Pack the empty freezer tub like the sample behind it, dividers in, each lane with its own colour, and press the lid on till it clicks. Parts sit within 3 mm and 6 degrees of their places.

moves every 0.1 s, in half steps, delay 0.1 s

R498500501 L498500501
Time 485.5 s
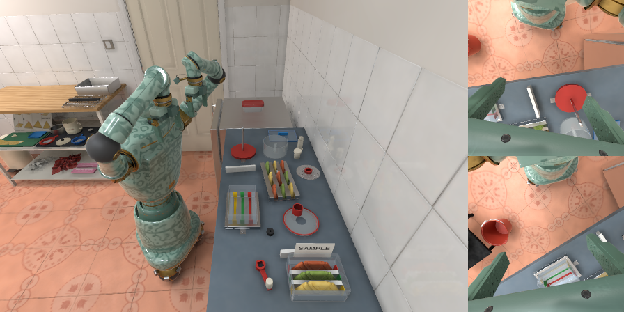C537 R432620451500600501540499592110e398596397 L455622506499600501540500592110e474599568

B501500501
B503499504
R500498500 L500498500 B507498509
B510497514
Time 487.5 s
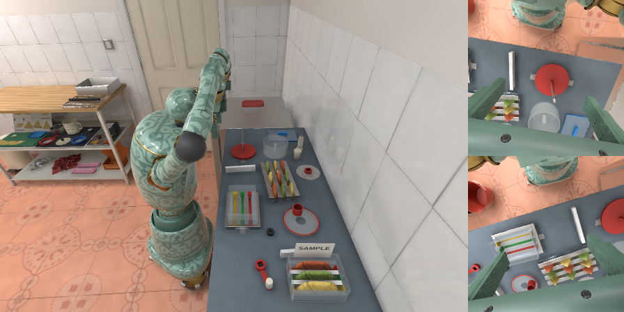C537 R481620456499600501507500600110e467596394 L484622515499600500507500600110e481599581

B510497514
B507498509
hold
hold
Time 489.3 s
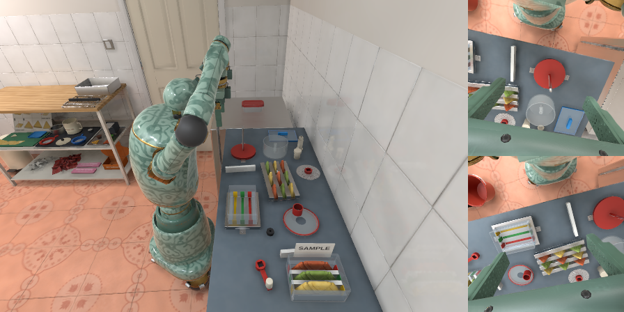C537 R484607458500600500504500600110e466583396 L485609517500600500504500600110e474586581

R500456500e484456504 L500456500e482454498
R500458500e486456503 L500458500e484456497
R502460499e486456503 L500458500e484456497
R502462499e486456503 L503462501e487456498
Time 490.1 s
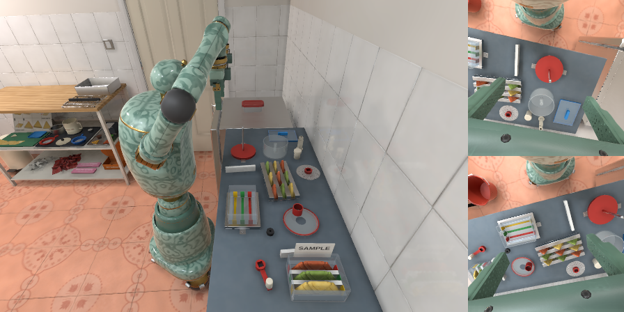C537 R484591458500600500504500600110e460565397 L486593517499600500504500600110e468567581

R502500499
hold
hold
R507508489499512498460 L512498515501496491500
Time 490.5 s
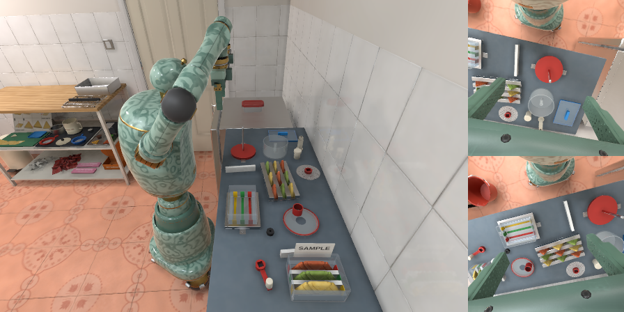C537 R485591458499600501504499600110e460565397 L486593517499600501504500600110e468567581

R522522477501524496460 L533498533503492484500
R539538461499540492460 L559498558504486475500
R551548448500552489460 L576498577505480466500
R558556441500562489466 L587496590506476457500
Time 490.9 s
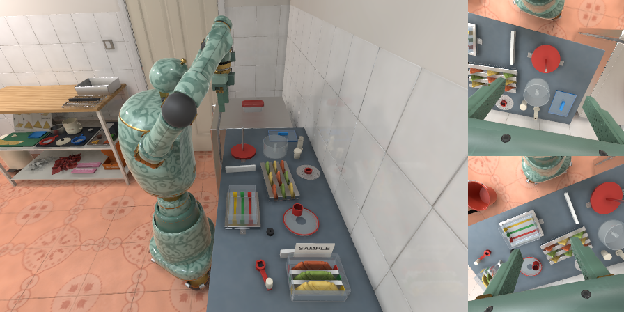C537 R489596453502600500521499598068e461568393 L493593523509600502499498600110e465568585

R561560438500564487500 L594494596507474455500
R560560436500564487500 L597494599509474454500
R560560436500566487500 L594494598509474454500
R560560436500566487500 L588492592508474457500
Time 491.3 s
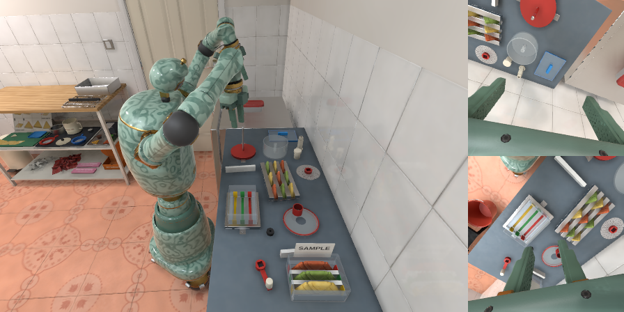C537 R502609440510599497562496579034e463577383 L512593543537592511480496598110e460572595

R560560436500566487500 L578492582506478462500
R560560436500564487500 L556494563504484471500
R560562436500564487500 L535496538504490482500
R559560434500566487500 L517496517503494490500
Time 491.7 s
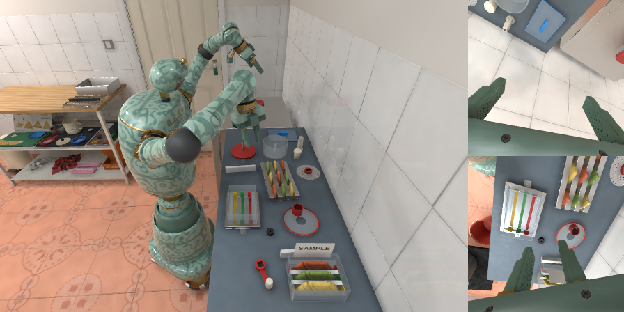C537 R515622427515598491591490541034e464585377 L528592560557579522465500594110e458577602

R559560434500566487500
R560560436500566487500
R560560436500564487500
R560560436500566487500 L498500501
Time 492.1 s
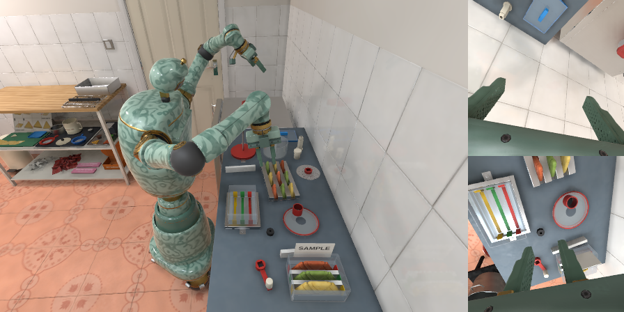C537 R527635413517597483598482495034e467594374 L530591562560576524462500593110e458578603

R560560436500566487500
R558560437500564487500
R558562437500564487500
R558562437500566487500
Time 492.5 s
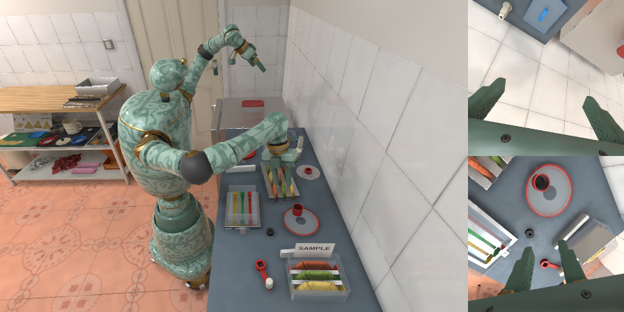C537 R539648399514596475583475451034e472601374 L530591562560576524462500593110e458578603

R559562439500566487500
R559560439500564487500
R557560439500564487500
R554558443500562487500
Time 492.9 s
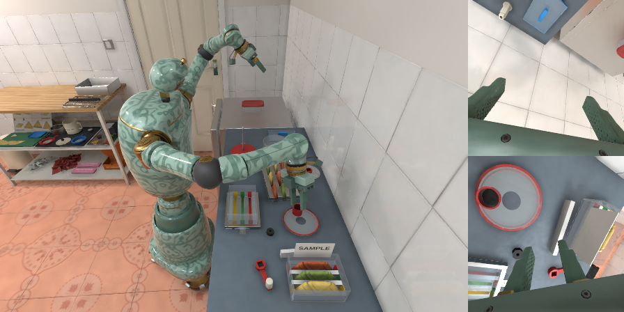C537 R553664383507595468544468416034e481612382 L530591562560576524462500593110e458578603

R549554448500556487500
R538540463500542489500
R524524479500526494500
R512508492499512496500
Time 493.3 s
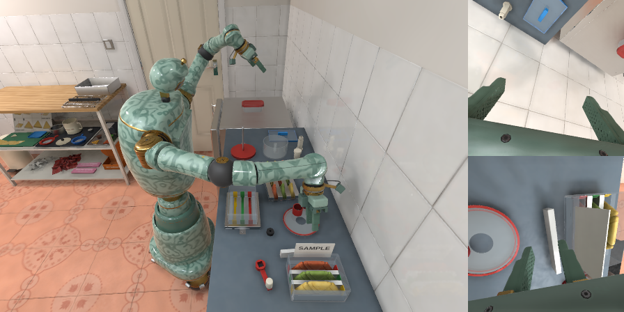C537 R561673374502594466511466406034e488619390 L531592562560576525462500593110e458578603

R506500498499504498500
hold
hold
R492508494
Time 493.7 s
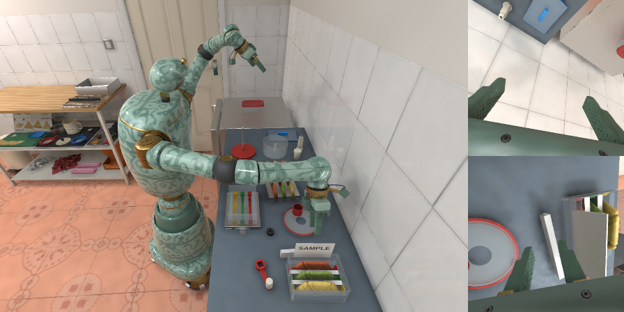C537 R562675373501594466505466406034e490620394 L530591562560576524462500593110e458578603

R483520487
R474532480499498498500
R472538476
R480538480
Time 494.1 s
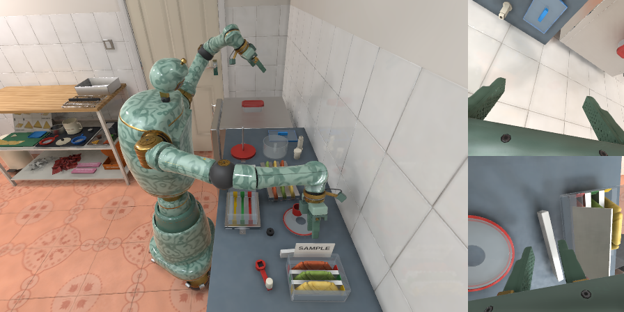C537 R559679370502594465506465406034e487622388 L530591562560576524462500593110e458578603

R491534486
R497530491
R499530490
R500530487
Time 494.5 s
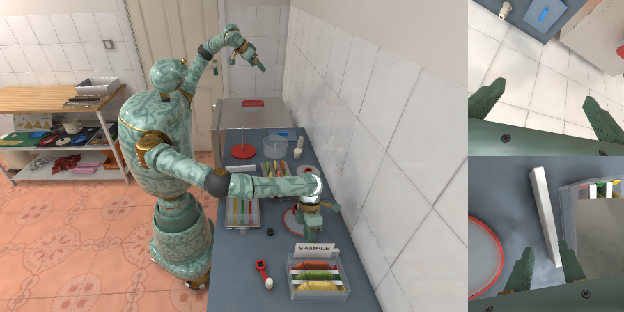C537 R557686367502594465506465406034e484626384 L530592562560576524462500593110e458578603

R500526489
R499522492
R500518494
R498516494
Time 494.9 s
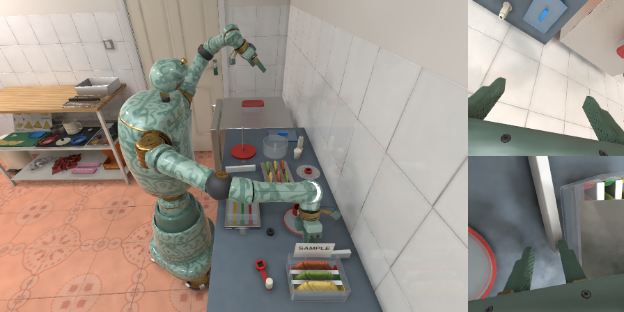C537 R557691365502594465506465406034e485629385 L530591562560576524462500593110e458578603

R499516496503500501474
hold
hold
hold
